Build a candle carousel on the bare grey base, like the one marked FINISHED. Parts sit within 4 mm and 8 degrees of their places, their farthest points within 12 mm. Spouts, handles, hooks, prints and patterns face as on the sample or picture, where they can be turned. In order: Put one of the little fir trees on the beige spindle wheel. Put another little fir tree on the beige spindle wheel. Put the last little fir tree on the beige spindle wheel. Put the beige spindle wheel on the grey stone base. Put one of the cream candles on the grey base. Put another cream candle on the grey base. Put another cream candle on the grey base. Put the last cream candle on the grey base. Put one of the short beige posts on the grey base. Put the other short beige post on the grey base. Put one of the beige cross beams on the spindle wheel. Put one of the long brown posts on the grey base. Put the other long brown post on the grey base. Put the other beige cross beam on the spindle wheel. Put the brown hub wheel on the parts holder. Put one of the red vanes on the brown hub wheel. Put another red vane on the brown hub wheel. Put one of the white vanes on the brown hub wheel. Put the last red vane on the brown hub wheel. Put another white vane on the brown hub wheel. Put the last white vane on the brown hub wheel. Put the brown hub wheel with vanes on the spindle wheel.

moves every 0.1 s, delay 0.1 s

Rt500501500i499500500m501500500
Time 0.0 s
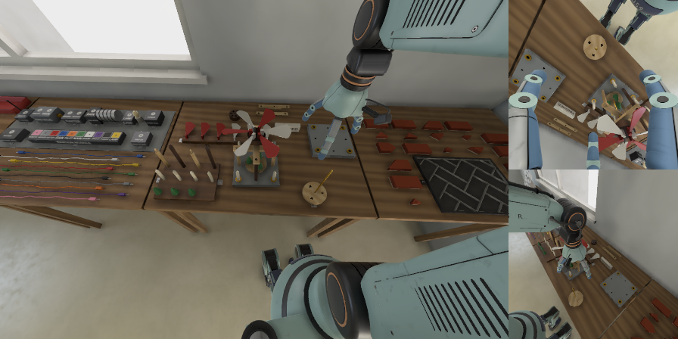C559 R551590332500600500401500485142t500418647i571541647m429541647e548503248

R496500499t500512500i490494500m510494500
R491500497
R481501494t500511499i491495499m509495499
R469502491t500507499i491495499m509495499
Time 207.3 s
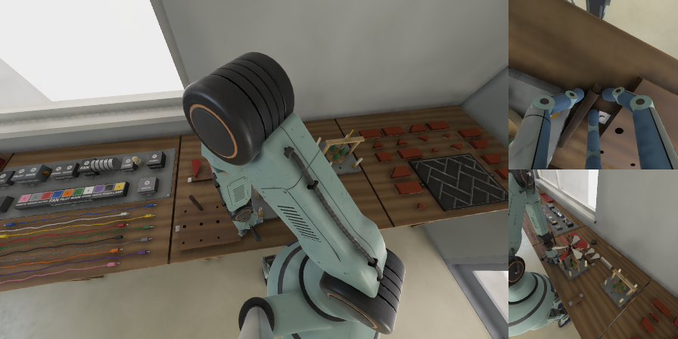C559 R493685291511599500401511494033t500475647i521512647m479512647e494535290

hold
Rt500506500i495497500
Rt500506500i495497500m505497500
Rt500501499i495497499m505497499
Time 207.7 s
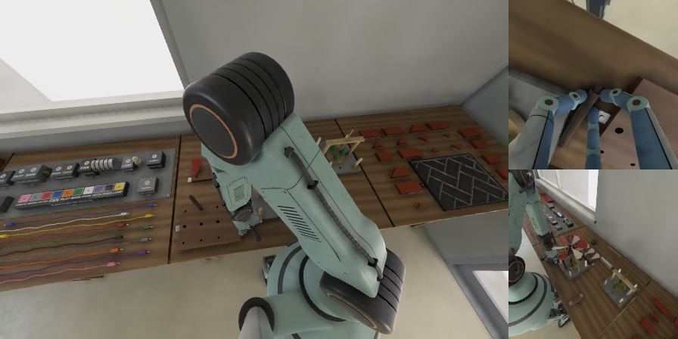C559 R493685291511599500401511494023t500481647i517510647m483510647e494535290

Ri500500499m505496499
R500501500m505496499
Rm505496500
hold
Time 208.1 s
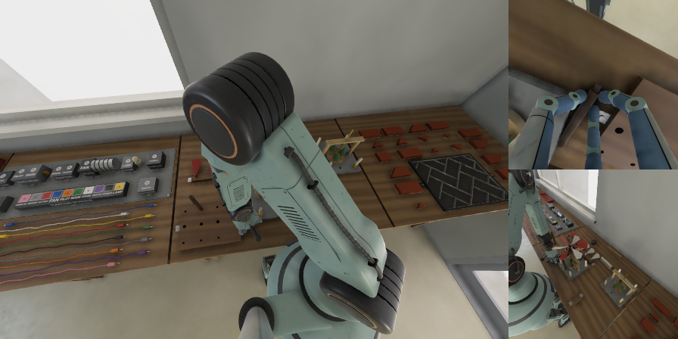C559 R493685291511599500401511494020t500480647i516509646m488508647e494535290

Rm505496499
Rm506495499
Rm506495499
Rm506495499
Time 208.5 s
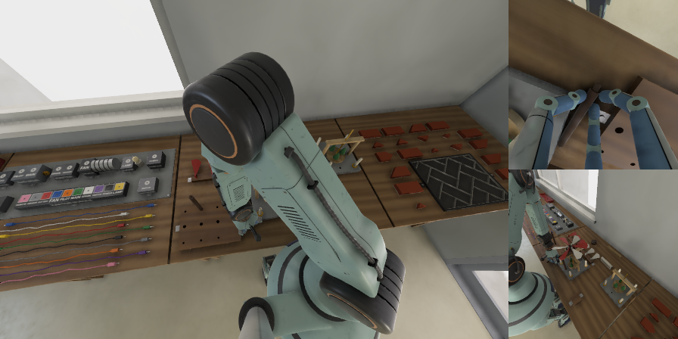C559 R492685291511599500401511494018t500479647i516510646m491507648e494535290

Rt500504498i498498499m504496497
Rt500507497i494496497m507494494
Rt500508497m507494494
hold
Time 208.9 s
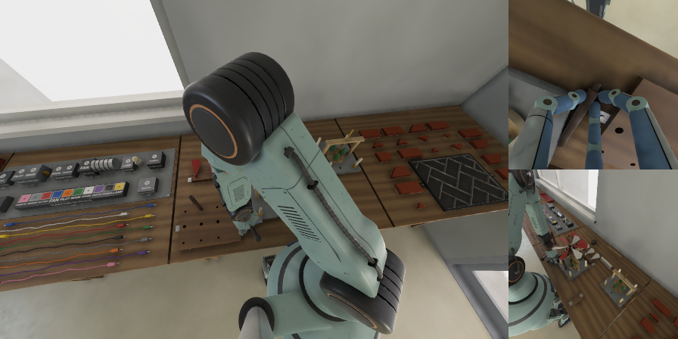C559 R493685291511599500401511494015t500479647i515508645m494507647e494535290

Rm504494497
hold
hold
R500501500
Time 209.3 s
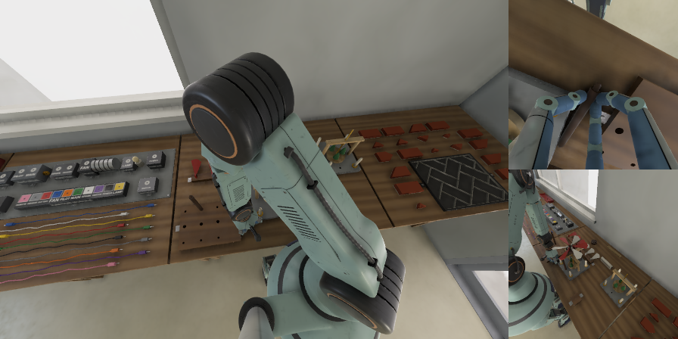C559 R493685290511599500401511494011t500480647i512507644m497506645e494535290

hold
hold
R500501497
R500501493
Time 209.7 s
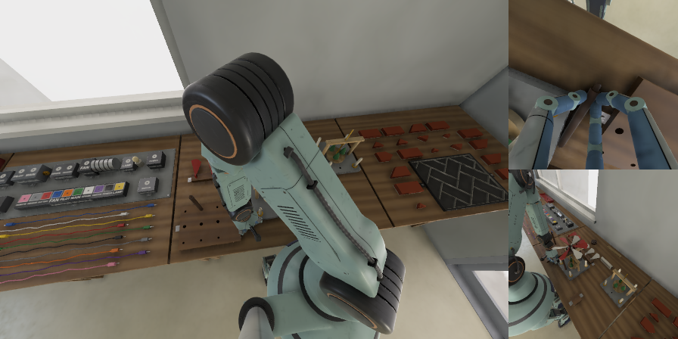C559 R493685290511599500401511494011t500480647i511507644m497506645e494535289

R500500489
R500500488
R500501488
R500501488
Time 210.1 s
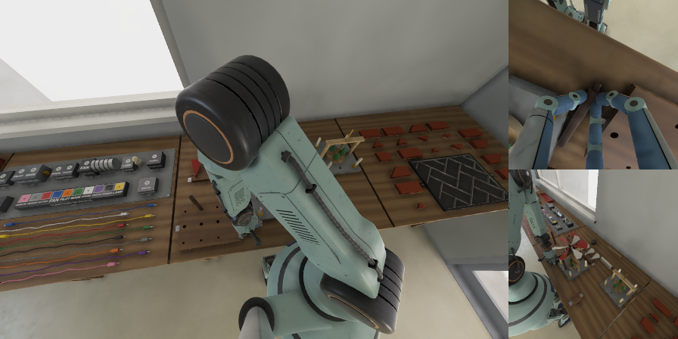C559 R493685287511599500401511494011t500480647i511507644m497506645e493535287

R500500489
R500500491
R500500495
R500501498
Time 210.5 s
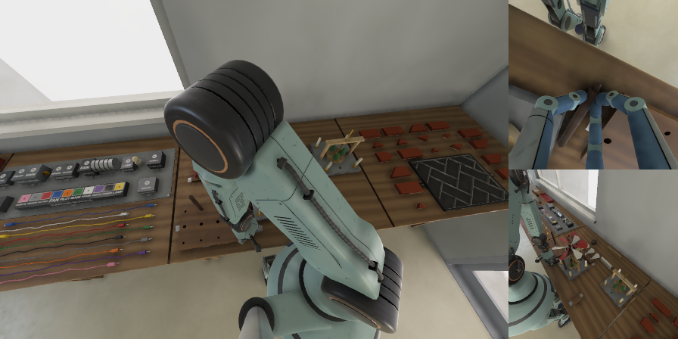C559 R493685282511599500401511494011t500480647i511507644m497506645e491534285

hold
hold
R500500500t500506498m503495498
Rt500504498i501500500m498497499
Rt500499499i505503502m490502501
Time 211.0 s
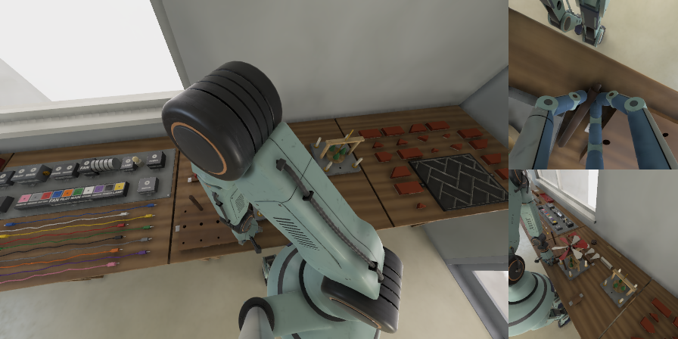C559 R493685281511599500401511494011t500481647i511507644m497507645e491534284

Rt500496500i508505503m484505502
Ri509505503m483506502
Rt500497500i506503501m486504501
Rt500499500i502501500m494502500
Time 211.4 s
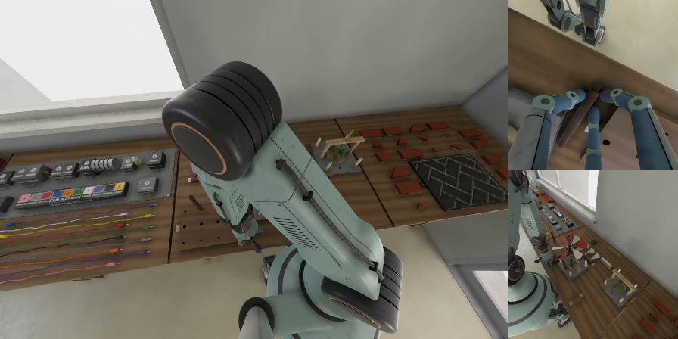C559 R493685281511599500401511494030t500477646i519512647m481512647e491535284

Ri501500500m499500500
hold
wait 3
R500500501
R500500504
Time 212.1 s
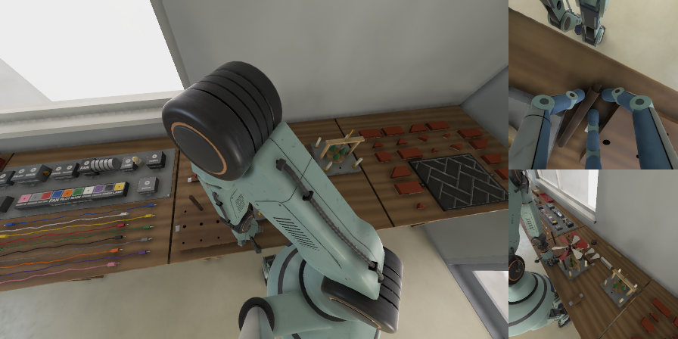C559 R493685281511599500401511494031t500476646i520512646m479512647e491535284

R500500507
R499500509
R499500511
R500500512
